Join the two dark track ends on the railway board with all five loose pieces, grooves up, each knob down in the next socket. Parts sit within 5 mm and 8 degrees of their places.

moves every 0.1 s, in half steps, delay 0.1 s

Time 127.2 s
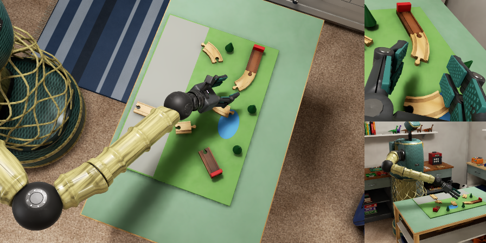C573 R546833373572556541550499413059e420769271

R408498431502534500500
R399500422502536500500
R400504426500536500500
R409512435500534500500
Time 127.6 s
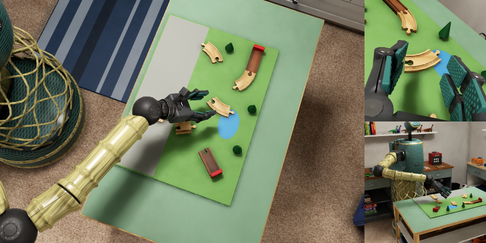C573 R529833359580556524529500404059e407778260

R420518444500528502500
R440520459500522502500
R460518473500514502500
R480514488500508502500
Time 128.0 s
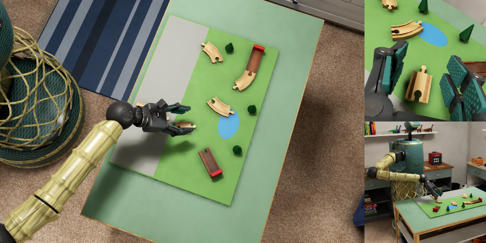C573 R512836348583556508510500400059e392783251

R494506499
hold
hold
hold
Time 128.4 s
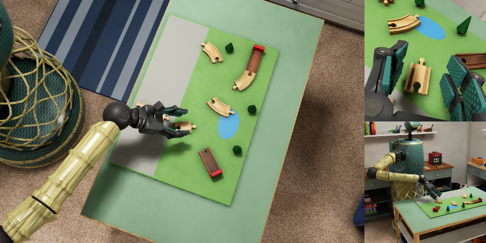C573 R511837347582556507508500400059e391783251

hold
R506514503498498498500
R513528504e509520509
R515532504498500500500e509526509
R514528502e509516507
